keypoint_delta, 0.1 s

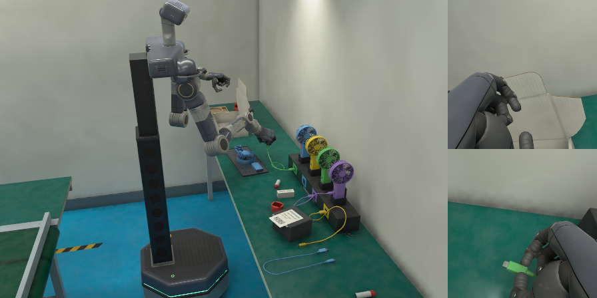R 201 974 2110, 3 90 44, 100 1 -9, 2, tips 18 35 106, 18 58 108, 6 45 62, -10 43 56, -22 42 51. L -21 746 2382, 46 88 -7, -78 36 -51, 17, tips 17 -25 106, 17 -70 108, 6 -44 74, -10 -41 66, -21 -39 60. Base. Camera 1051, -2 43 90, 100 4 0

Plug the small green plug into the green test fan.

R500490495505499499496499500t500505498i501495497m500500500r500501500l500500500 L500500500503498502496502498t500500500i500500500m500500500r500500499l500500500 B500500500
